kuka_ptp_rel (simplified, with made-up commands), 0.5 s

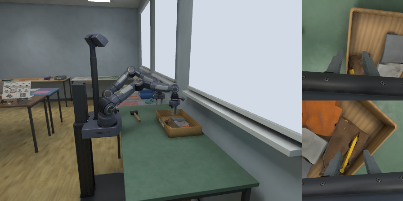R joints -35 77 -78 51 -128 -84 36, 635 -124 176, 0 -1 -100, -75 -66 0, 45. L joints 4 46 17 74 -35 68 -66, 573 184 170, 0 0 -100, 100 1 0, 39. Torso joints 595. Base. Camera 144 -1588 688, 19 95 -25, 98 -19 0

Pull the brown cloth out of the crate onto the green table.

R: PTP_REL {A1 1.11, A2 1.88, A3 -1.67, A4 0.49, A5 2.58, A6 0.51, A7 16.84}
L: PTP_REL {A1 -3.86, A2 5.81, A3 -0.41, A4 -6.37, A5 -0.40, A6 1.31, A7 2.09}
L: GRIP(39.2)
